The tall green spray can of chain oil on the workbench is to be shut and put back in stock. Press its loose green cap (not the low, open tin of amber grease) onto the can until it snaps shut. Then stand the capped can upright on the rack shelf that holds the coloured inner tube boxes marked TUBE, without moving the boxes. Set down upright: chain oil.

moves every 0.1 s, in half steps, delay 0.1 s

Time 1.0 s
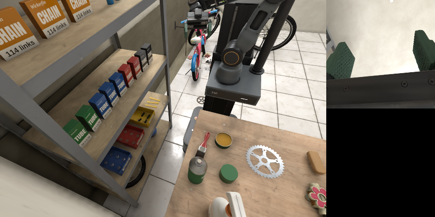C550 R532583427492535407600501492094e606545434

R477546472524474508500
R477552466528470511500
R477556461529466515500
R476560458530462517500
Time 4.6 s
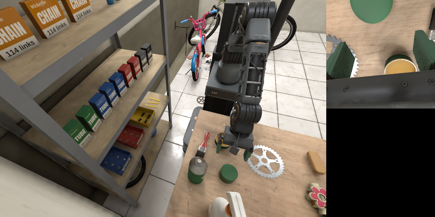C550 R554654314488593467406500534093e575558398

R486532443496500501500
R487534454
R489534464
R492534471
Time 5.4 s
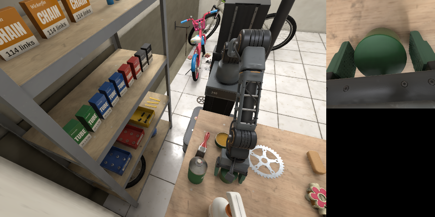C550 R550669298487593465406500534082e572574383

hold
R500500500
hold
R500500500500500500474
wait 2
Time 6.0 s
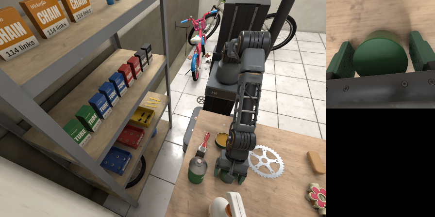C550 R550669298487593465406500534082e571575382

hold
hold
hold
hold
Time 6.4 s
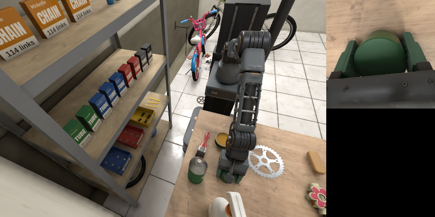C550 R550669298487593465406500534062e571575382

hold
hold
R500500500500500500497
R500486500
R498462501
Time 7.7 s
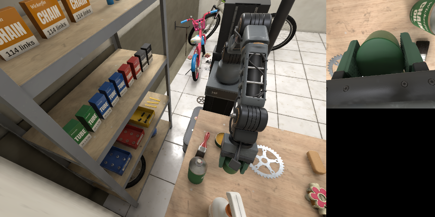C550 R544634297487593465406500534057e572564392

R490460497
R497484499
R499496498
hold
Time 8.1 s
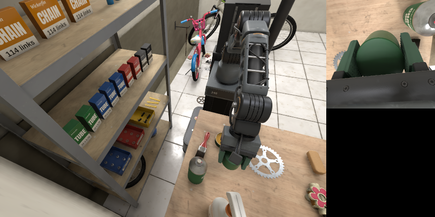C550 R542624296487593465406500534058e571563393

hold
R479502501500500500497
R455500504
R436500504
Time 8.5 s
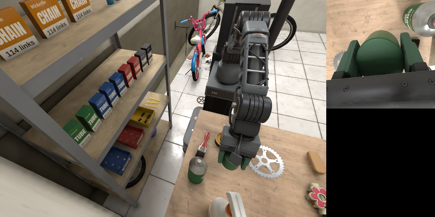C550 R540624296487593465406500534057e570564393

R429500504
R427500503
R429502503498500501497
R446512503
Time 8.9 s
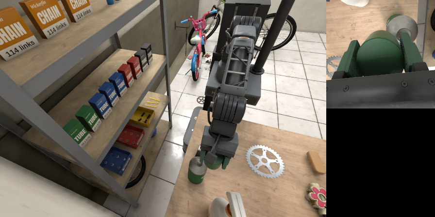C550 R525624297487593465406500534057e564567392

R467522502500500500500
R485532501
R496536501500500500497
R501536502
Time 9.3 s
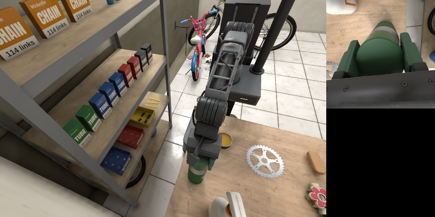C550 R517629298487593465406500534057e559571390

R500534500
R500520500500500500497
hold
hold
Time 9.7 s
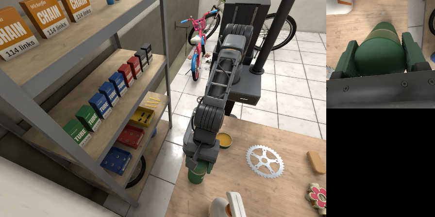C550 R517635298487593465406500534062e559572389

R500500500500500500497
hold
hold
R500500500500500500507
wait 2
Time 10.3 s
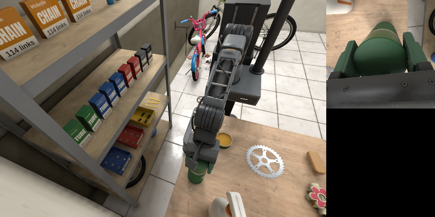C550 R517635298487593465406500534065e559572389

R500502500500500500490
R500504500
R500508500
R500510500
R500514500
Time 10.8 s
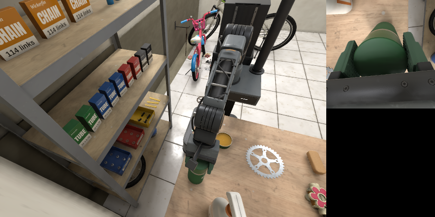C550 R517636298487593465406500534065e559572389

R500520500
R500526500
R499530498
R499530498
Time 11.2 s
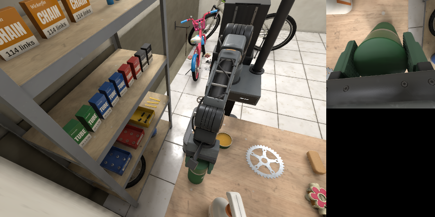C550 R517636298487592464406500534065e559572389

hold
R499522498
R499514498
R499504498
R499496498
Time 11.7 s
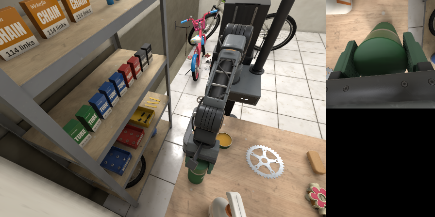C550 R517636298487592464406500534065e559572389

R500486500
R500476500
R500460500
R500450500
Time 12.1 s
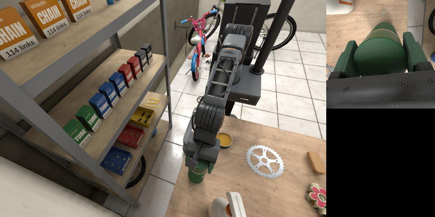C550 R517633298488593465406500534065e559572389

R500436500
R500430500
R500438500
R500452500
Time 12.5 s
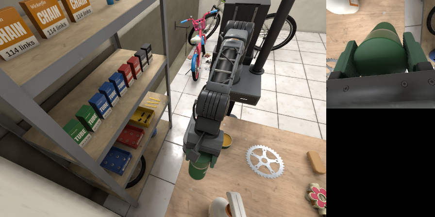C550 R517621298487593465406500534065e560570391

R500474500
R500490500
hold
hold
R492498520500508500500
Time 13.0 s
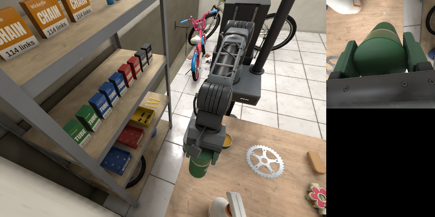C550 R517615298487593465406500534065e560570391

R483498542500518500500
R478496563500524500500
R474498573500530500500
R470498581500534500500
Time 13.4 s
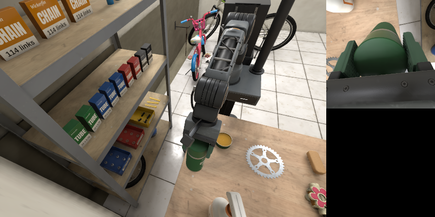C550 R514615306483593466410500544065e561563397

R469498586502534499500
R470498588502534499500
R469498586500536500500
R469498586502536499500
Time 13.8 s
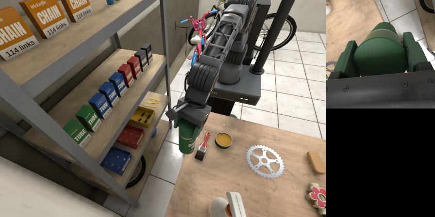C550 R508615324475593471425500566065e563554408

R469498586503536501500
R469498586503534501500
R470498588500534500500
R468498588500536500500
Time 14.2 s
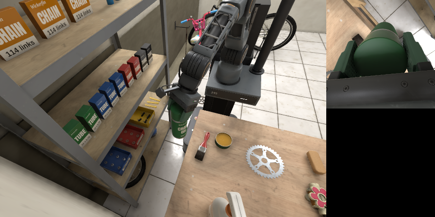C550 R501615343468593480445500584065e566549418

R469498586502536499500
R471498585502536499500
R470498588500534500500
R470498588500534500500
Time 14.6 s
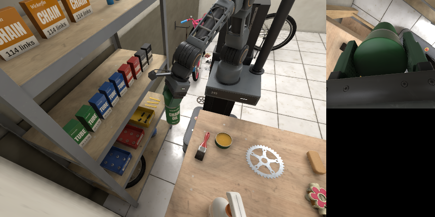C550 R495616362464593489470500595065e568546426

R471498585502536499500
R472498581502534499500
R474498575501530502500
R481498560500524500500
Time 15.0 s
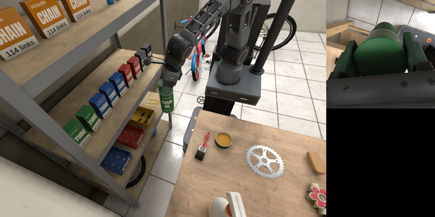C550 R488616381463593498496500600065e569544432

R487498541500518500500
R493500522
hold
hold
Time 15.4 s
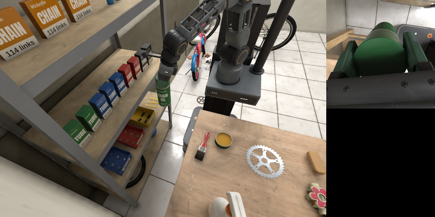C550 R485616391463593503509500600065e570544434

hold
R475496501
R448496504
R424498507
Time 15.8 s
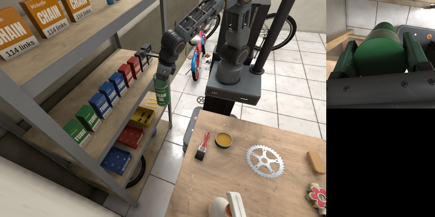C550 R482615391463593503509500600065e568544433

R411496507
R404494505
R404496505
R411498507
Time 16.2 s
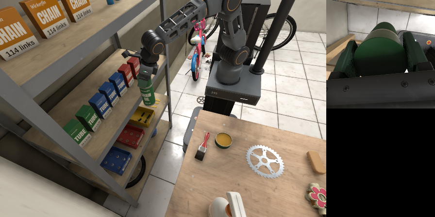C550 R462615393463593503509500600065e555550429

R420500508
R427502505
R432504506
R436506504
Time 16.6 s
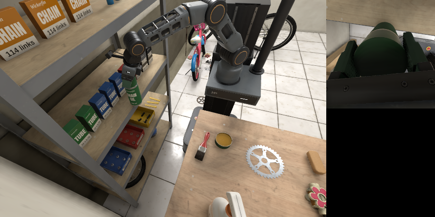C550 R445615394463593503509500600065e541558426

R440508505
R455510504
R471512502
R485514501
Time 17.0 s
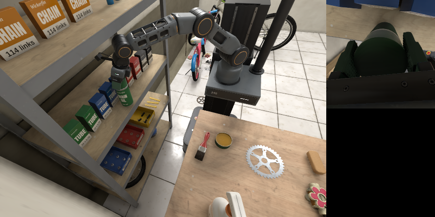C550 R433618395463593503509500600065e531568424

R496514501
R500508500
hold
R500508500
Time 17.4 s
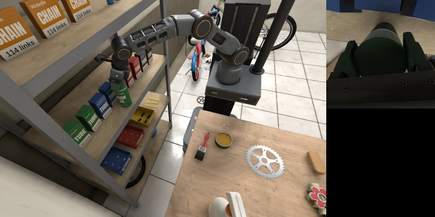C550 R432619395462592503509500600065e529570424

hold
R500510500501500497527
hold
hold
hold
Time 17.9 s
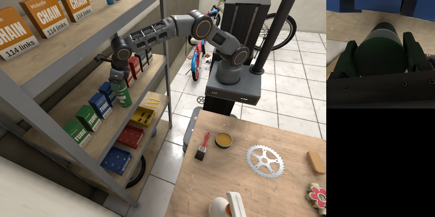C550 R432619395462593503509500600065e529571423

R500506500500500500500
hold
hold
hold
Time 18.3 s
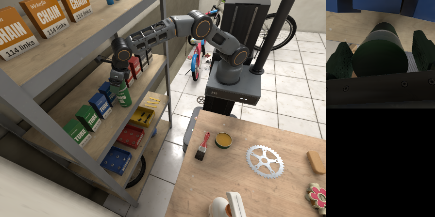C550 R432620395462593503509500600091e529571424

R504500499
R521494499
R539488496
R560486495
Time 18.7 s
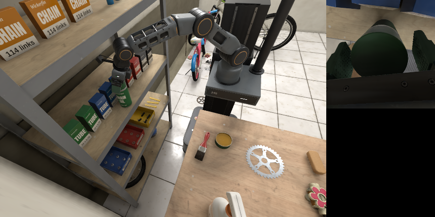C550 R435620395462593503509500600092e530569424

R573490495
R578492493
R580492492
R578492493
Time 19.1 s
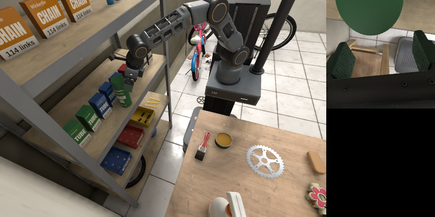C550 R451618393462592503509500600092e543557426

R573492495
R558494496
R541496496
R520498497
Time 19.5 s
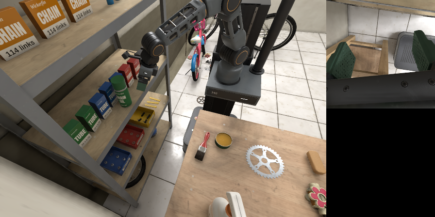C550 R465617392462592503509500600092e555550429

hold
R500500500
hold
hold
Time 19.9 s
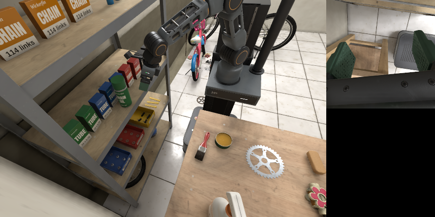C550 R467616392462593503509500600092e556549429

hold
hold
hold
hold
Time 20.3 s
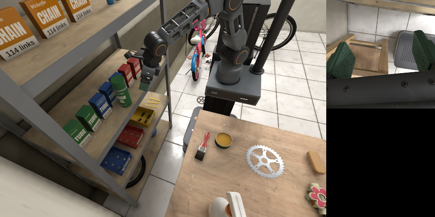C550 R467616392462593503509500600092e556549429

done
